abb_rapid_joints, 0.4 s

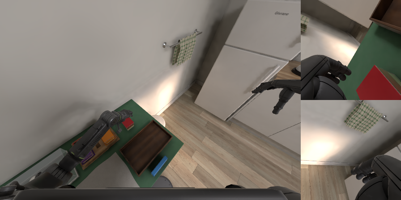R joints -63 75 90 126 86 -80 21, 375 -428 438, 0 0 -100, 100 0 0, 81, tips 13 -10 103, 18 89 104, 3 90 105, -11 90 102, -24 88 86. L joints 10 31 -29 105 26 -57 -20, 499 172 94, 24 22 -95, -68 74 0, 81, tips 12 9 104, 18 -87 105, 3 -87 106, -11 -88 102, -23 -84 88. Torso joints 853. Base. Head 0 49. Camera 131 -2 720, 66 0 -75, 0 -100 0
T_ROB_R: MoveAbsJ [-63.0,74.7,89.6,125.7,86.3,-80.3,20.7], vmax, fine, tool0;
T_ROB_R: g_MoveTo 80.6;
T_ROB_R: Set_thumb [12.5,-10.3,103.3];
T_ROB_R: Set_index [17.8,89.0,104.3];
T_ROB_R: Set_middle [3.3,89.6,105.3];
T_ROB_R: Set_ring [-10.6,89.9,102.2];
T_ROB_R: Set_little [-23.7,87.8,85.8];
T_ROB_L: MoveAbsJ [10.4,31.2,-29.0,104.9,26.0,-57.0,-19.6], vmax, fine, tool0;
T_ROB_L: g_MoveTo 80.6;
T_ROB_L: Set_thumb [12.2,8.6,103.8];
T_ROB_L: Set_index [18.0,-87.4,104.5];
T_ROB_L: Set_middle [3.1,-87.4,105.7];
T_ROB_L: Set_ring [-10.7,-87.9,102.3];
T_ROB_L: Set_little [-23.1,-84.4,87.6];
Set_torso [852.9];
Set_base [0.0,0.0,0.0];
Set_head [-0.1,48.7];

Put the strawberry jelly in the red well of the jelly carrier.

T_ROB_L: MoveAbsJ [10.1,30.5,-29.6,102.0,25.5,-54.0,-20.5], vmax, fine, tool0;
T_ROB_L: g_MoveTo 80.3;
T_ROB_L: Set_thumb [12.3,8.6,103.8];
T_ROB_L: Set_index [18.0,-87.9,104.8];
T_ROB_L: Set_middle [3.1,-87.5,105.7];
T_ROB_L: Set_ring [-10.6,-87.2,102.3];
T_ROB_L: Set_little [-23.0,-87.1,86.0];
Set_base [-0.1,-0.1,0.0];
